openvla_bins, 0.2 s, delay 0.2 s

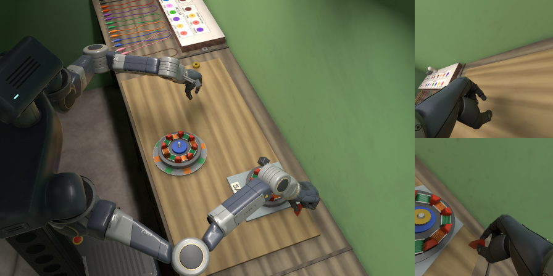R 290 215 1236, 7 73 68, 91 -33 26, 2, tips 15 35 124, 16 59 125, 7 44 66, -9 40 58, -21 40 53. L -54 -175 1556, 0 62 79, -57 64 -51, 13, tips 15 -27 124, 15 -67 125, 7 -43 74, -10 -40 66, -21 -40 59. Base. Camera 2011, 0 -62 -79

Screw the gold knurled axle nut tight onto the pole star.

92 106 130 128 123 122 0 128 128 128 128 128 128 128 129 127 128 128 128 128 129 127 129 97 158 127 121 118 36 128 128 128 128 128 128 128 128 128 128 128 128 128 129 128 128 128 128
